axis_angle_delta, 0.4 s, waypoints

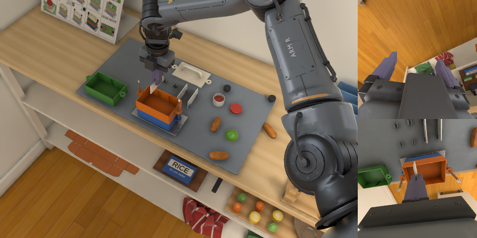R 189 -765 1017, 5 4 -100, -66 75 -1, 2. L 385 -75 891, 0 0 -100, 0 -100 0, 94. Base. Camera 360 -93 1794, -20 -53 -82, -95 32 2

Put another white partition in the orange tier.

right position: 1.9 1.7 -2.1; rotation: 0.75 -0.66 0.01 1.3; gripper: 0.0
left position: 0.0 0.0 0.0; rotation: -0.96 0.03 0.27 0.1
base: 0.0 0.0 0.0
